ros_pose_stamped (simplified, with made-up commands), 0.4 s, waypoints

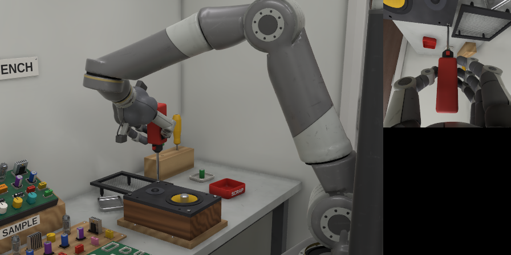R 600 -19 1031, 20 -76 -62, 97 24 2, 35, tips 0 -29 174, 30 29 177, 0 30 177, -30 29 178. Base. Camera -342 869 1341, 66 -72 -23, -74 -68 1
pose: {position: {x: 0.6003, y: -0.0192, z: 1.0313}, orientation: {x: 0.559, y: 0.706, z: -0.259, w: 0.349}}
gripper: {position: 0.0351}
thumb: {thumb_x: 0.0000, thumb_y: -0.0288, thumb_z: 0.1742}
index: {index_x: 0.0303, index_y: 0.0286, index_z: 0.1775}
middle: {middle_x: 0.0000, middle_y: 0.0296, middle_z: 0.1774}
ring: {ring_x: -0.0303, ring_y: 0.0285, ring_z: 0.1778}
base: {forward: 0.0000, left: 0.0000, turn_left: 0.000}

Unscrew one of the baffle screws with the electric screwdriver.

pose: {position: {x: 0.5998, y: -0.0204, z: 1.0231}, orientation: {x: 0.559, y: 0.708, z: -0.260, w: 0.345}}
gripper: {position: 0.0203}
thumb: {thumb_x: 0.0000, thumb_y: 0.0078, thumb_z: 0.1566}
index: {index_x: 0.0303, index_y: 0.0067, index_z: 0.1705}
middle: {middle_x: 0.0000, middle_y: 0.0066, middle_z: 0.1704}
ring: {ring_x: -0.0303, ring_y: 0.0058, ring_z: 0.1708}
